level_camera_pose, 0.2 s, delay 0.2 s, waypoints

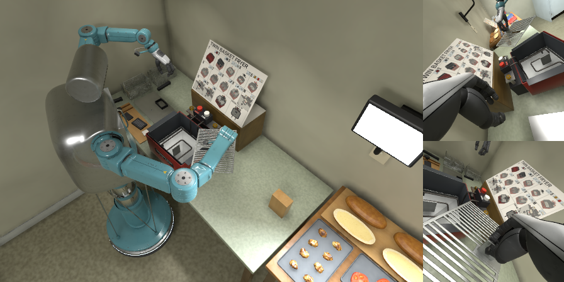R 47 1061 819, -1 100 2, 10 -2 100, 0, tips 15 40 123, 21 52 124, 5 52 125. L -268 1006 1287, 0 100 0, -92 0 40, 30, tips 15 -25 124, 21 -69 125, 4 -69 125. Base. Camera 2139, -1 78 62, 100 1 0
R512765455499600502510498600000t500500500i500500500m500500500 L433752572500600500408500540030t500500500i500500500m500500500 B500500500

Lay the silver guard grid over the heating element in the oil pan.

R493760471494600502476497597000t508544469i497471481m501481488 L433752572500600500408500539030 B500499500
